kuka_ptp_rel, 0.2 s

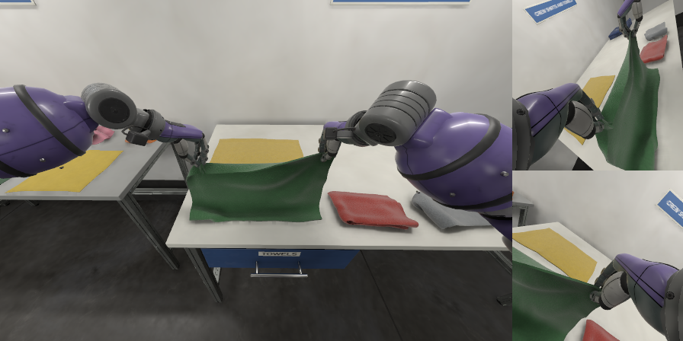R joints 88 49 -46 120 41 -89 51, 561 -186 1016, 18 0 -98, 98 0 18, 1, tips 19 42 123, 20 58 125, 4 57 124, -12 54 122. L joints 115 58 -81 102 90 -53 -1, 563 162 995, 6 -7 -100, -70 71 -10, 0, tips 15 -42 123, 20 -57 126, 4 -56 125, -13 -51 121. Torso joints 398. Base. Head 0 40. Camera 182 0 1287, 76 0 -65, 0 -100 0

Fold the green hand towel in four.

R: PTP_REL {A1 -0.62, A2 -1.67, A3 -1.03, A4 -4.43, A5 -1.35, A6 2.77, A7 -1.70}
R: GRIP(0.0)
L: PTP_REL {A1 -1.04, A2 -2.70, A3 -0.95, A4 -4.90, A5 0.51, A6 1.19, A7 -3.02}
